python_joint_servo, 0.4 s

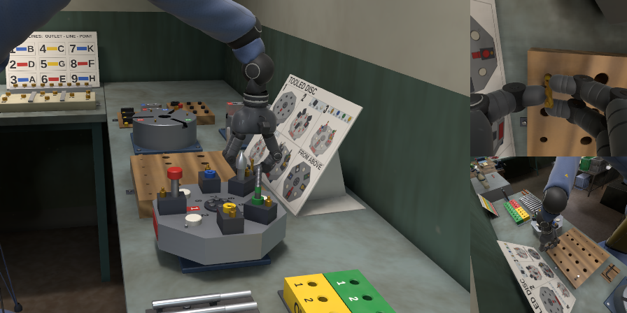R joints -22 128 3 103 -60 29 -38, 635 -663 877, -3 2 -100, -92 39 3, 0, tips 0 -13 158, 15 10 161, -15 6 158. Torso joints 497. Camera -166 -1609 1356, 59 74 -33, 79 -61 3
arm.servo_j([-0.386, 2.227, 0.046, 1.794, -1.039, 0.515, -0.659])
arm.gripper.move(0.000)
arm.move_thumb(0.000, -0.013, 0.158)
arm.move_index(0.015, 0.010, 0.161)
arm.move_middle(-0.015, 0.006, 0.158)
torso.move(0.497)

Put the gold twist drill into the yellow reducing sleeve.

arm.servo_j([-0.323, 2.270, 0.039, 1.775, -1.085, 0.587, -0.687])
arm.move_thumb(0.000, -0.008, 0.155)
arm.move_index(0.015, 0.003, 0.157)
arm.move_middle(-0.015, 0.005, 0.157)
